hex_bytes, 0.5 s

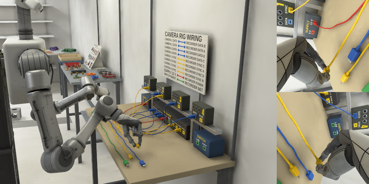R -9 580 1205, 26 77 -58, 91 0 41, 1, tips 17 39 134, 19 63 136, 7 49 67, -11 47 60. L -246 581 1856, -17 77 62, -96 0 -27, 1, tips 17 -38 134, 18 -62 135, 7 -48 68, -11 -47 60. Base. Camera 652, 0 27 96, 100 0 0

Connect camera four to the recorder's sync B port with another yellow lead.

5F86E157A69C7F8646FFF81A8A778D82275F78A80080080080080080068691A5689568079B6FE981B75278A82B8A978C800800800800800800800800800
